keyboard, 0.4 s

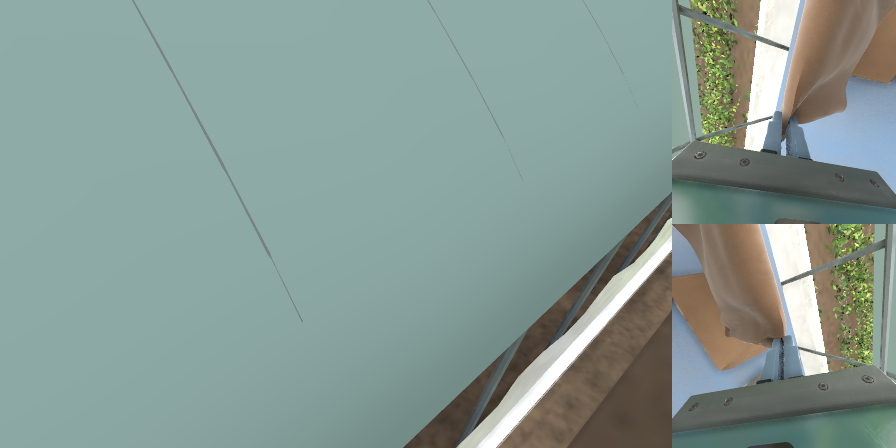R 49 754 899, 47 74 -48, 43 -67 -60, 4. L 235 752 1050, 43 74 -52, -47 67 57, 8. Base. Camera 1065, 1 66 75, 100 -2 0

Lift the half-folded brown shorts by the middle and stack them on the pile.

R> f1 s48 k5 l4 x4 L> a1 f2 s48 k4 l4 x3
